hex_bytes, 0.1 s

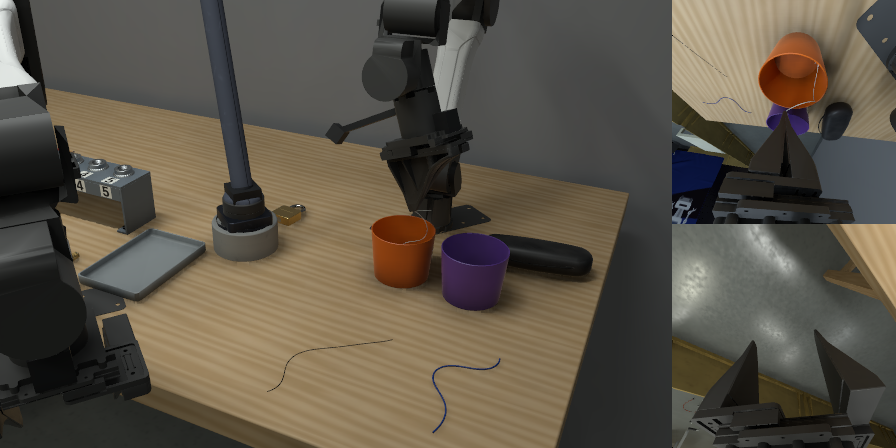R -231 414 466, 3 100 0, 91 -3 42, 75. L 105 414 857, 25 92 -30, 64 7 77, 0. Camera 1333, 0 46 89, 100 0 0

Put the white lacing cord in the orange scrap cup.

80080080080080080000085E8178987C27EC807FFF
